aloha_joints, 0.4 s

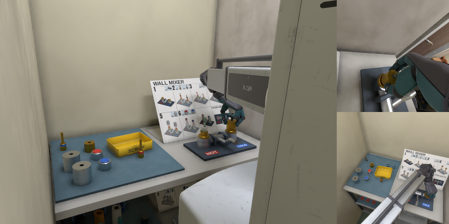R joints 19 85 221 -34 -99 111, 650 -317 99, 0 0 -100, -65 -76 0, 34, tips 16 22 122, 24 70 123, 6 72 123, -9 31 78, -18 32 70. Torso joints 699. Base. Camera -147 353 433, 88 -39 -28, -40 -92 2
[0.326, 1.485, 0.221, -0.598, -1.726, 1.929, 0.37, 0.016, 0.022, 0.122, 0.024, 0.070, 0.123, 0.006, 0.072, 0.123, -0.009, 0.031, 0.078, -0.018, 0.032, 0.070, 0.699, 0.000, 0.000, 0.000]

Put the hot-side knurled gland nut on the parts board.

[0.344, 1.474, 0.134, -0.615, -1.230, 1.273, 0.19, 0.016, 0.039, 0.118, 0.023, 0.058, 0.121, 0.006, 0.062, 0.121, -0.008, 0.029, 0.071, -0.016, 0.030, 0.063, 0.699, 0.000, 0.000, 0.000]
